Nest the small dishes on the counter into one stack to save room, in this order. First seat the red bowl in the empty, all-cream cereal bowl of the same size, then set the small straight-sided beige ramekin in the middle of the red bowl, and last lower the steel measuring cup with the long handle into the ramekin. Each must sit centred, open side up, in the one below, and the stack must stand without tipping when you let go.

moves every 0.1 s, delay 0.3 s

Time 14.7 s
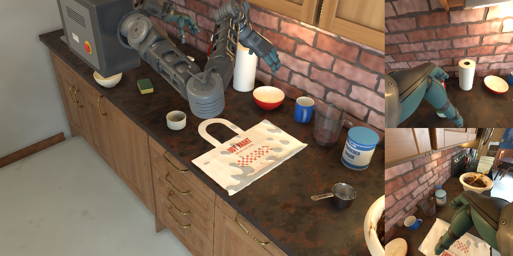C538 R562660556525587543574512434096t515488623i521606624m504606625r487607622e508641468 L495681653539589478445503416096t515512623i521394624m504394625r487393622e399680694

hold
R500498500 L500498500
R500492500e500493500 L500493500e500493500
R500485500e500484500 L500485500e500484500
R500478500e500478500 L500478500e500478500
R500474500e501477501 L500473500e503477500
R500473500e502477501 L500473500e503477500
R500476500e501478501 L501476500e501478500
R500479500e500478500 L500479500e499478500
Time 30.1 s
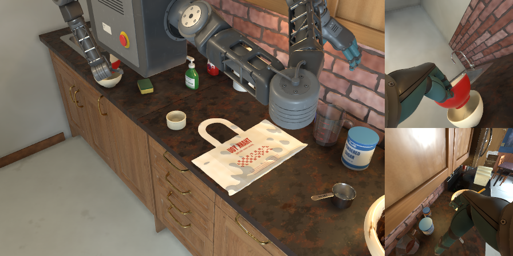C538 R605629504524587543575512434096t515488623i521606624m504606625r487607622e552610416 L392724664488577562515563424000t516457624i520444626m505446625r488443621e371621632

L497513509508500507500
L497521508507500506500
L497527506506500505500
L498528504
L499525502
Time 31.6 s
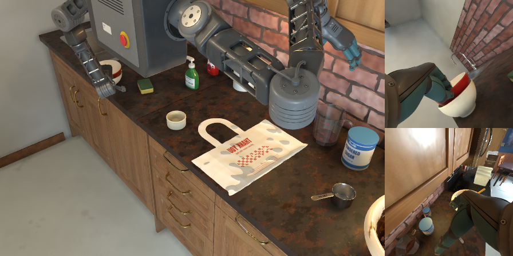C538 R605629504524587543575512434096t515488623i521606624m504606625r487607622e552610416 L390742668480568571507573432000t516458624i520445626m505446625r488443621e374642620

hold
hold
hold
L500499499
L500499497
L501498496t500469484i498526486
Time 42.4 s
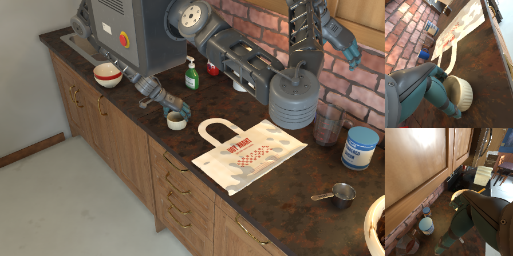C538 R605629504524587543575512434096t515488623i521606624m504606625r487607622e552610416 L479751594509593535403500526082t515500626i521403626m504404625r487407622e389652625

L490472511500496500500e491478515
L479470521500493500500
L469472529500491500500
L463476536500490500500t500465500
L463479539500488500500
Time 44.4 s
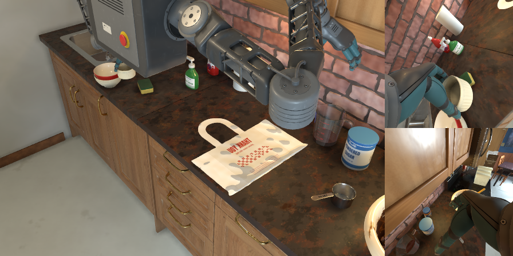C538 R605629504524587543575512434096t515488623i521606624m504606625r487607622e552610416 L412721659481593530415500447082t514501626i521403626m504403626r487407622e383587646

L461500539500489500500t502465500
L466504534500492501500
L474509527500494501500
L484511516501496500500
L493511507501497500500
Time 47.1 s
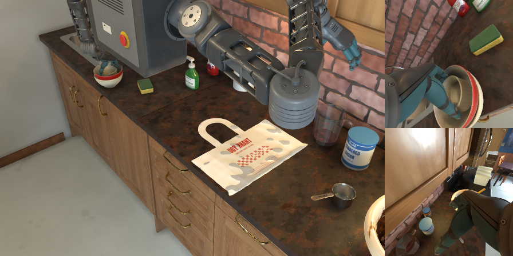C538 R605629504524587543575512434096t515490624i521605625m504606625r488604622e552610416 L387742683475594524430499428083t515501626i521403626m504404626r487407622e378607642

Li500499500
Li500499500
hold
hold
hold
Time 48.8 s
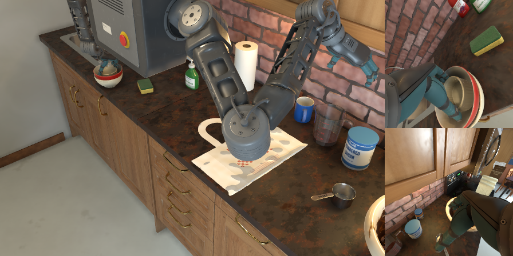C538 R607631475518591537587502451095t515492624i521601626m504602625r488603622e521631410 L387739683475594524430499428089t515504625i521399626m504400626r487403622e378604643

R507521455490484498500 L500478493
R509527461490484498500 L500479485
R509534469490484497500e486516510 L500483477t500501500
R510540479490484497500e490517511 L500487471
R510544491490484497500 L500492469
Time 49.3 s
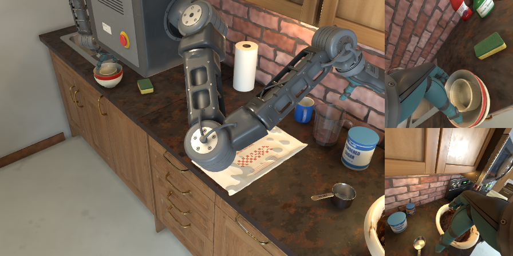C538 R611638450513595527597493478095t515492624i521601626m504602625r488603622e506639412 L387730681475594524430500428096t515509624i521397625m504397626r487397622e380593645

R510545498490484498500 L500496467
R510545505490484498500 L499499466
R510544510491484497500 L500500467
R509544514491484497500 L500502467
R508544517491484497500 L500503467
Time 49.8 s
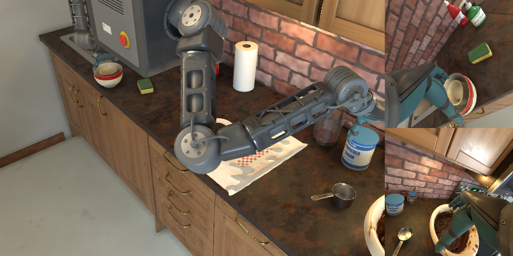C538 R616660442512598514599487508095t515492624i521601626m504602625r487603622e503644416 L387725666475594524430500428096t515510624i521397625m504397626r487397622e381589645

R508543520490484497500 L500503466
R508543522491484498500 L500503466
R508543523491484498500 L500503467
R508544524491484497500 L500503466
R508545526491485497500e520500502 L500502467500501501500
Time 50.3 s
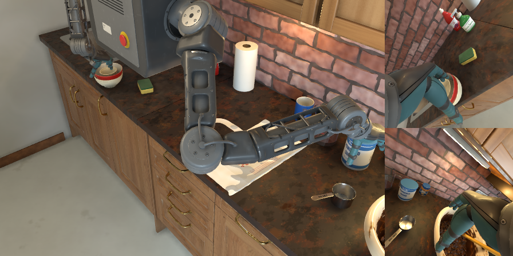C538 R620683450514599501592486538095t515492624i521601626m504602625r488603622e506646416 L387725649475594524430500428096t515509624i521397625m504397626r487397622e380593644

R508546528491485498500e524501503 L499502466
R508546529491485498500 L500502468
R508547530491485498500 L500501470
R507547530492486498500 L500500474
R507546529493487498500 L500500477
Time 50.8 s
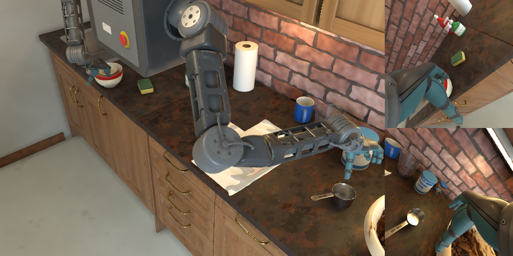C538 R624706463520598489577492564095t515492624i521601626m504602625r488603622e517647418 L387726631474593524430499429096t515509624i521397625m504397626r487397622e377600642

R506542526494489498500 L500499481
R505536521496492498500 L499499486
R503528514497495499500 L500499490
R501519508498497500500 L500500492
R501509503499498500500 L500500495
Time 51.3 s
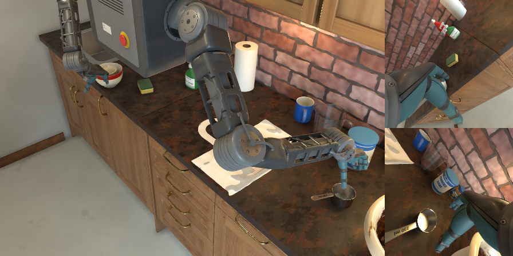C538 R628729477526595482560499580095t515492624i521601626m504602625r488603622e529652426 L387726619474593524430499429096t515509624i521397625m504397626r487397622e375605640

R500503501
hold
hold
R500500500
R500502500
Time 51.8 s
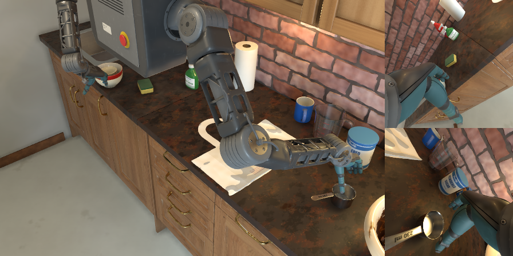C538 R629736480528594481557500582095t515492624i521601626m504602625r488603622e531654429 L387726616474593524430499429096t515509624i521397625m504397626r487397622e375606640

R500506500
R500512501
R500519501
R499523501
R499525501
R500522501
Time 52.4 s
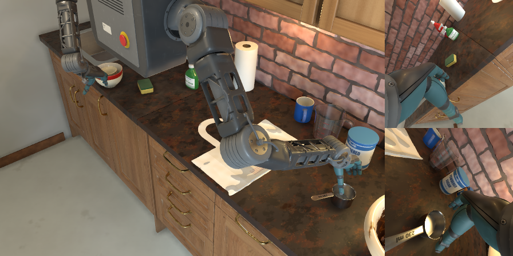C538 R629739480528594481557500582095t515492624i521601626m504602625r487603622e532655431 L387726616474593524430499429096t515509624i521397625m504397626r487397622e375606640

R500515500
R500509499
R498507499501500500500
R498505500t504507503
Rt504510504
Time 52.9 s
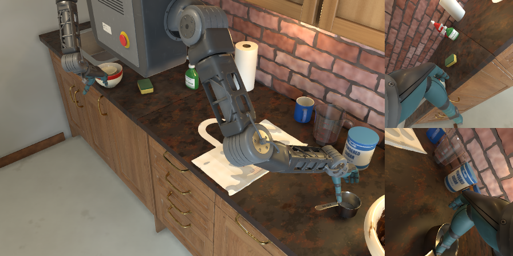C538 R629749480528594480557501582096t512487622i521601626m504602625r488603622e534658435 L387726616474593524430499429096t515509624i521397625m504397626r487397622e375606640

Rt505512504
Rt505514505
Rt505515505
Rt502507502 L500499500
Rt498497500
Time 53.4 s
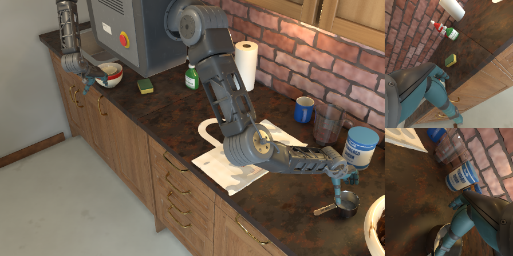C538 R629750480527594480557501582096t514486622i521601626m504602625r487603622e534658435 L387726616474593524430499429096t515509624i521397625m504397626r487397622e375606640

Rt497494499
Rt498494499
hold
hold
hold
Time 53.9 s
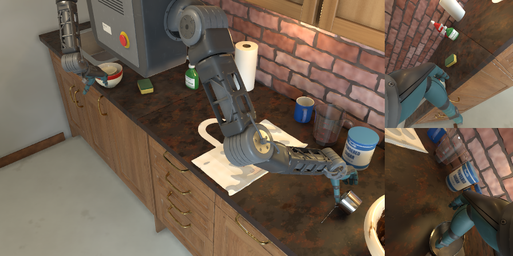C538 R628750480528594481557500582093t516494625i521601626m504602625r488603622e534658435 L387726616474593524430499429096t515509624i521397625m504397626r487397622e375606640

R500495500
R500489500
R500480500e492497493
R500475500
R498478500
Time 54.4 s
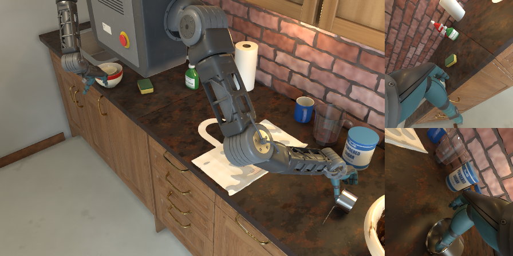C538 R628749480528594481557500582095t515491624i521601626m504602625r488603622e534657434 L387726616474593524430499429096t515509624i521397625m504397626r487397622e375606640

R498485500500499499500
hold
hold
R500500500
hold
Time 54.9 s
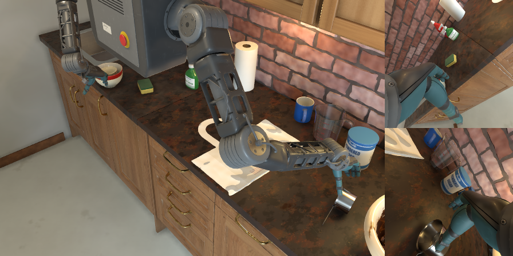C538 R628739480529594482556499583095t515491624i521601626m504602625r488603622e531655430 L387726616474593524430499429096t515509624i521397625m504397626r487397622e375606640

Rt500498499i500503499m500503500r500503500
R498500501499500499500
R496500502498500498500i500503499
R493500504495499497500
R491499505493499495500
R488499507490498493500
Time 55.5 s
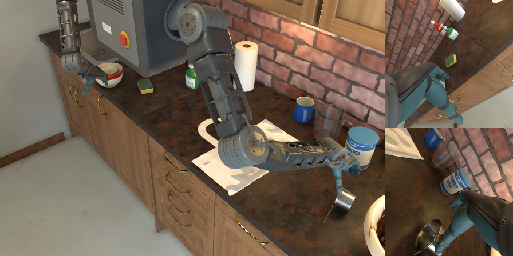C538 R627739481530593480556499583096t516489623i521603625m504605626r487606622e529656431 L387726616474593524430499429096t515509624i521397625m504397626r487397622e375606640

R486499507488498491500
R487499507486498490500
R487501506485498490500
R487503505485498490500
R488504505485498490500
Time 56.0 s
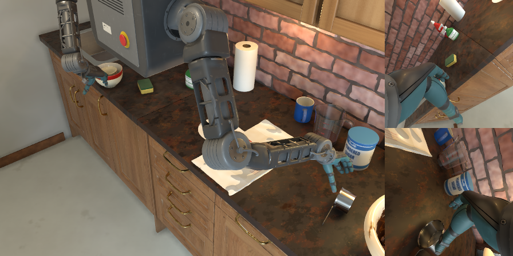C538 R622738483542584466554507584096t515489623i521603625m504605626r487606622e517664437 L387726616474593524430499429096t515509624i521397625m504397626r487397622e375606640

R489507503485498489500
R490509502485498489500
R490511501485498490500e477512529
R492512500485498490500e482509526
R493513500486498490500e486507525
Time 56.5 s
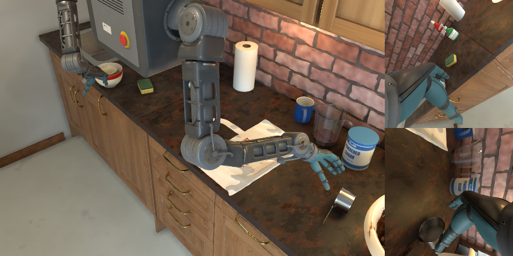C538 R617740484557563448553519582096t515489623i521603625m504605626r487606622e503672450 L387726616474593524430499429096t515509624i521397625m504397626r487397622e375606640

R493514499486498490500e488506524
R494513499488498492500e492504518
R495511499490498493500e498503510
R497507499493499495500e502501502
R497505500496499497500e503500498
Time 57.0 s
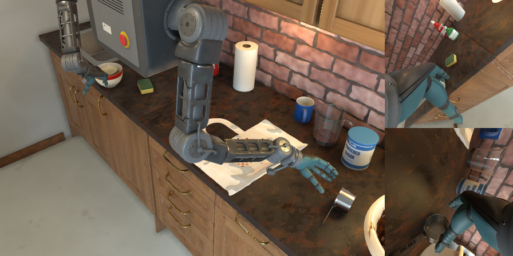C538 R613746484568539438555529579096t515489623i521603625m504605626r487606622e496676462 L387726617474593524430499429096t515509624i521397625m504397626r487397622e375606640

R499502500
hold
hold
hold
R503502498e505500496
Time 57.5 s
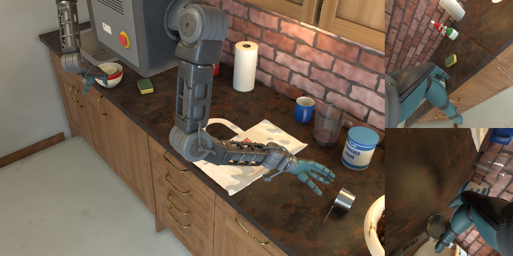C538 R612748484571532437555532577096t515489623i521603625m504605626r487606622e497676462 L387726616474593524430499429096t515509624i521397625m504397626r487397622e375606640

R506504495e511499493
R512507491499500500500e519498490
R516509488e524498489
R519509486e524499492
R518507486
R514505490
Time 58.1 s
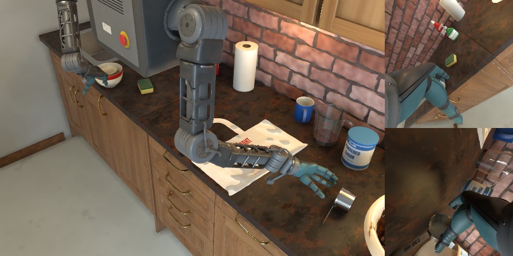C538 R616751481571531437555532577096t515489623i521603625m504605626r487606622e504675459 L387726616474593524430499429096t515509624i521397625m504397626r487397622e375606640

R509503493
R504501496
hold
hold
hold
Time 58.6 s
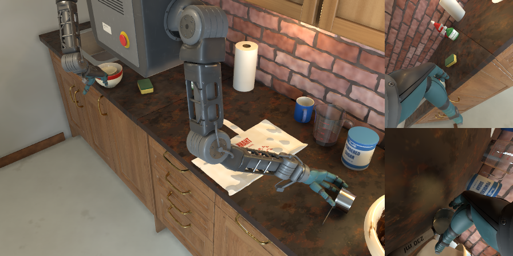C538 R622753476571531436555532577096t515489623i521603625m504605626r487606622e510675457 L387726616474593524430499429096t515509624i521397625m504397626r487397622e375606640

hold
hold
R500500501
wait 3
Rt500508501i500496500m500495500r500494500
Rt500514501i500489500m500489500r500488500
Rm500489500r500488500
Ri500493499m500489500r500488500
Rt500494500i500503500m500499500r500497500
Rt499504501i500495502m500498500
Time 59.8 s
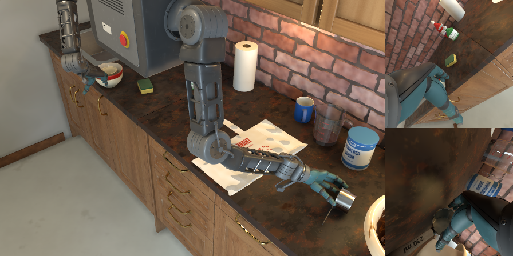C538 R622753476571531437555532577083t515498624i521594627m504598626r488597622e510675458 L387726616474593524430499429096t515509624i521397625m504397626r487397622e375606640

Rt500524502i500485501m500490499r500501500
Rt502542495i499475498m500486498r500496500
Rt502537495i499477498r500495500
Ri499477498
Rm501488499
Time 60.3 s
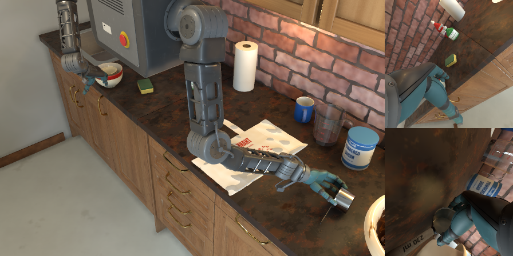C538 R622753476571531437555532577072t515504627i521591627m504591625r487591622e510675458 L387726616474593524430499429096t515509624i521397625m504397626r487397622e375606640

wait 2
R500496500
R499489500500500501500
R496479503501500502500
R490472507502499504500
R478470517503498508500
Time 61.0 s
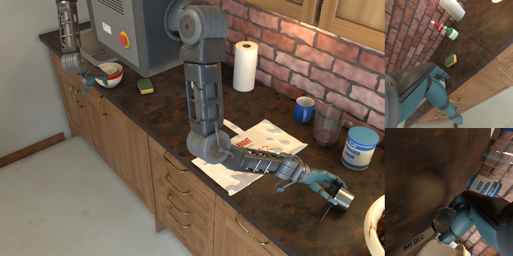C538 R622752476571531437555533577070t515505626i521590626m504590625r488587622e509675457 L387726616474593524430499429096t515509624i521397625m504397626r487397622e375606640

R467473527505497511500e489486469
R459479534506496513500
R457484535507496514500
R456487535507495516500
R456489535508495517500
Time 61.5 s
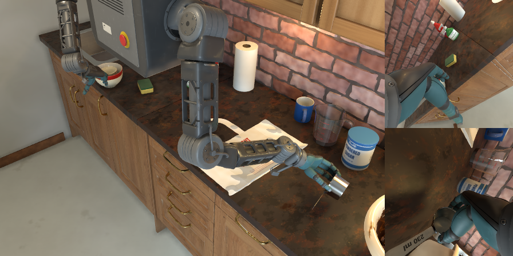C538 R612739485568544441548534581070t515505626i521590626m504590625r488587622e502669444 L387726616474593524430499429096t515509624i521397625m504397626r487397622e375606640

R458491534508495517500
R460492533508496517500
R461493532508496517500
R462493531508496518500
R462494531508495518500
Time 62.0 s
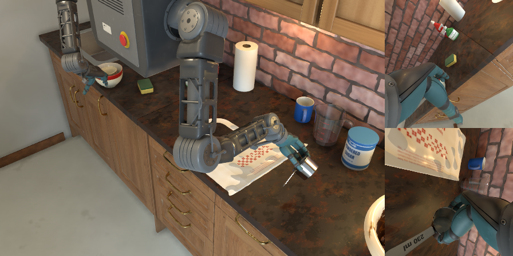C538 R589734503556569454530535589070t515505626i521590626m504590625r488587622e502665437 L387726616474593524430499429096t515509624i521397625m504397626r487397622e375606640

R463494531508495517500
R463495530508495517500
R463495530508496517500
R463495532508496517500
R462495533508495518500
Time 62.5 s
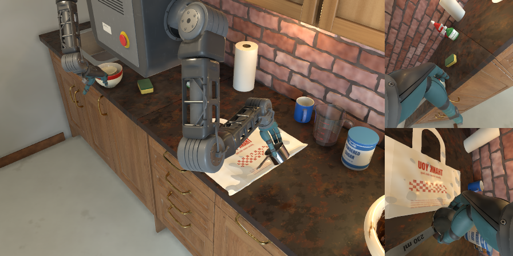C538 R568731519536588469512529595070t515505626i521590626m504590625r488587622e505665436 L387726616474593524430499429096t515509624i521397625m504397626r487397622e375606640

R460495533508495518500e500509514
R460495533508495517500e497510516
R457495535508496517500e495510518
R458494535507496516500e496509519
R457493535507496515500e494510521
